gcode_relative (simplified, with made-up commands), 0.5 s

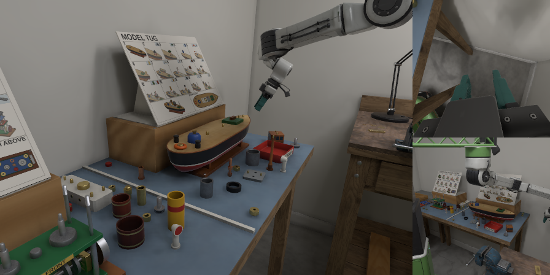R 932 50 82, 19 43 -88, 92 -39 0, 42. Base. Camera -305 714 376, 90 -29 -32, -29 -96 3

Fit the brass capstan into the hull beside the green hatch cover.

G91 G1 X-21.6 Y112.9 Z0.2 A0.0 B0.0 C11.0 S41.8
